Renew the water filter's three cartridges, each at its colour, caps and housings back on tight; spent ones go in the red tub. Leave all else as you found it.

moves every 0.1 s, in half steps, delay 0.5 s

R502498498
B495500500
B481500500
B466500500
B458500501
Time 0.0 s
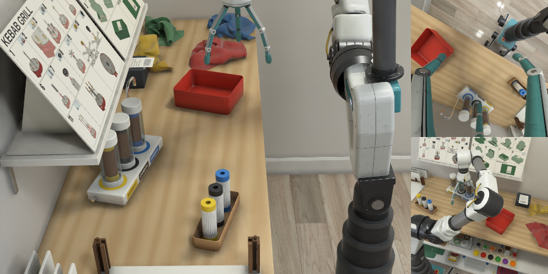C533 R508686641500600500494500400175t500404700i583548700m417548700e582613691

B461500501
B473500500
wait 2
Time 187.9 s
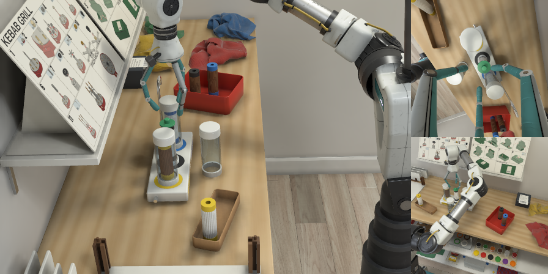C533 R463705606499600500441500581066t500461699i534519699m466519699e527643667

R530522496500476498500
hold
hold
R504500497
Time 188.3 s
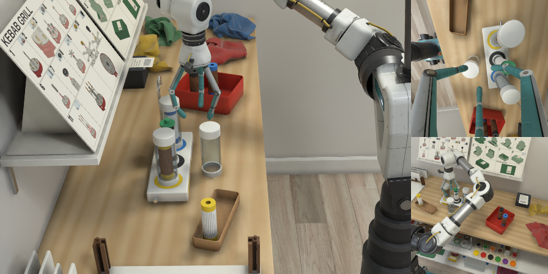C533 R481711605499600500420499560066t500461699i534519699m466519699e532644676

hold
hold
hold
R502518498
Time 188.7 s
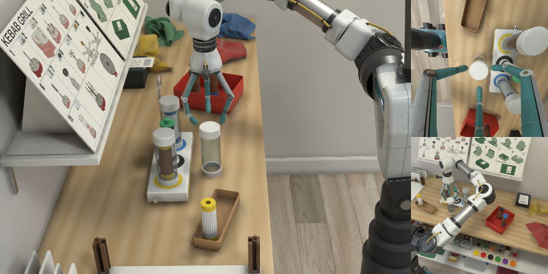C533 R486715605500600500413500548066t500461699i534519699m466519699e533647680

R503536495
R504550497e495518505
R502548498
R502532498
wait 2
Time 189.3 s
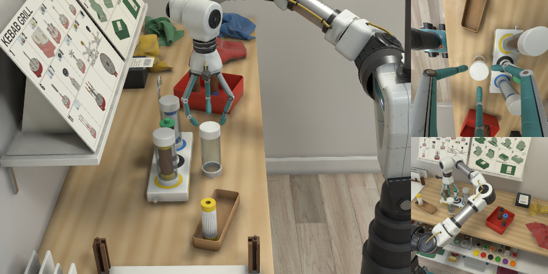C533 R486717605500600500413500548066t500461699i534519699m466519699e533647680

hold
hold
Rt500505500i496498500m504498500
hold
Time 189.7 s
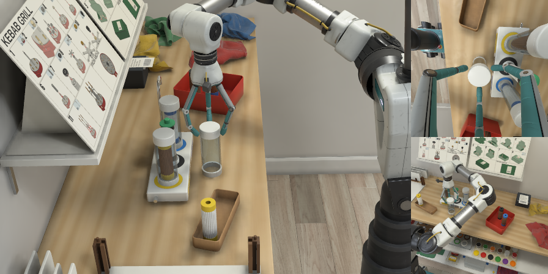C533 R486724605500600500413500549066t500461699i534519699m466519699e532650681

Rt500505500m504498500
Rt500505500i496498500m504498500
Rm504498500
Rt500499500i501500501m499500500
Rt500504499i496497499m505496499
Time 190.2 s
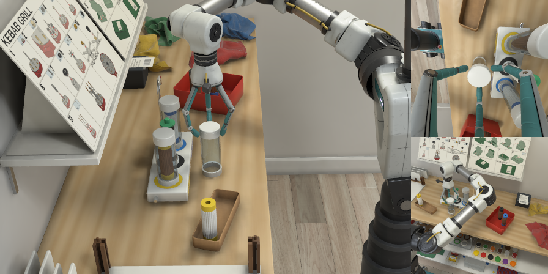C533 R486724604500600500413500549061t500464699i532518699m468518699e532650681

Rt500509498i490494498m511493498
Rt500512497i486492496m515491496
Ri486492497
R504488497
R504470497
R502440498
R502408498
R500384498502490500500e514458488
R495370497502476500500e511454478
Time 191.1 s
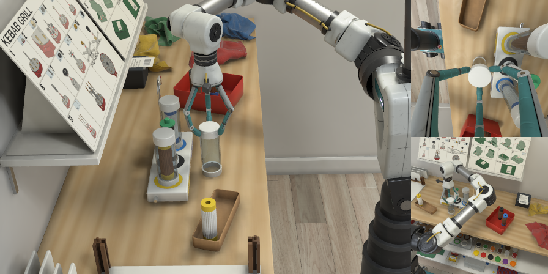C533 R486724605500600500413500549052t500469699i529516699m471517699e532650681

R490366497502460500500e508456475
R482366499500454500500e501462467
R467370499500450500500e494466458
R452380501500450500500e486470447
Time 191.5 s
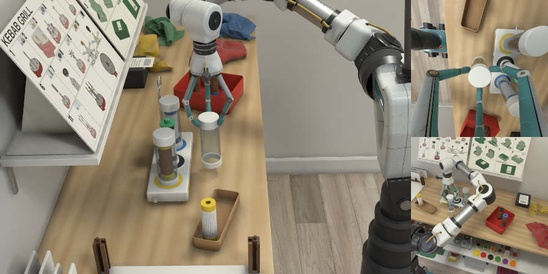C533 R486714605500600499412500548052t500469699i529516699m472517699e533648680

R428400502502450502500e474476433
R404430504502452502500e463490422
R394462505502452502500e456504421
R398492504502450500500e457516427
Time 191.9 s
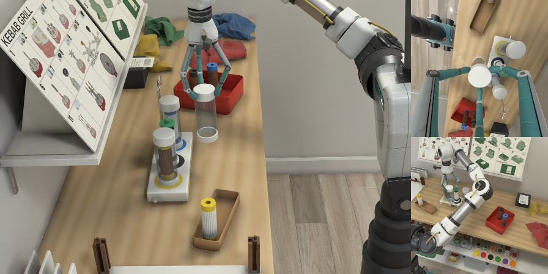C533 R484692605500600500404500529052t500469699i529516699m472517699e535640676

R422508505500458502500
R454514503500474502500
R482512501
hold
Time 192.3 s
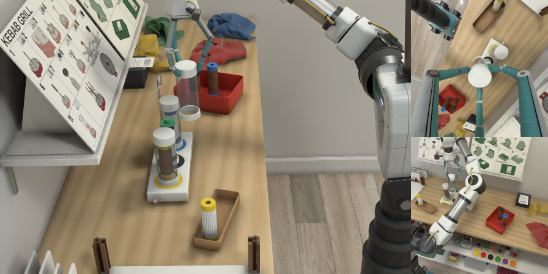C533 R471677605500600500400500500052t500469699i529516699m472517699e532635665

R502500498
hold
hold
hold
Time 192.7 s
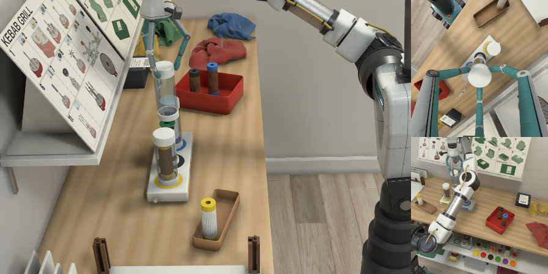C533 R458678606501600500402501479052t500469699i529516699m472517699e526637655

R501508496t500510498m515492496
R501520496
R501528496
R502532498
R504540497
R504552497
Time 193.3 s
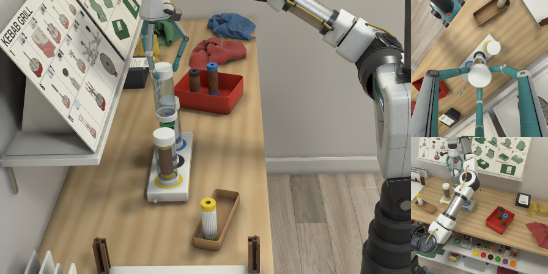C533 R457679606500600500402500478052t500469699i529516699m472517699e525638655

R502576498
R502596498i485493496m514492496
R502606498e493544533
R504602497
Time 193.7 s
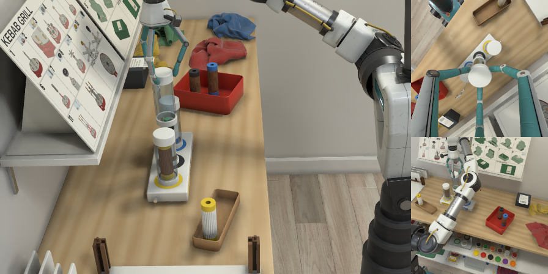C533 R457683606500600500402500478052t500469699i529516699m472517699e525640657

R504580497500502500500
R504558497
R502536498
R502524498
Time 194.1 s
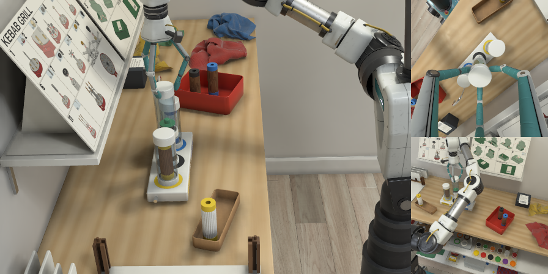C533 R457695606500600500402500478052t500469699i529516699m472517699e524645661

R504514497
hold
R502500498i487494497
hold
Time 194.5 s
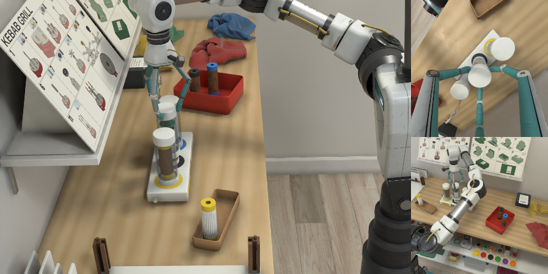C533 R457710606500600500402500479052t500469699i529517699m472517699e523651665

hold
R500498498500524500500t500513498i484493497m517491496
R500498498500550500500t500513497i483492496m518491495
R501498496500586500500
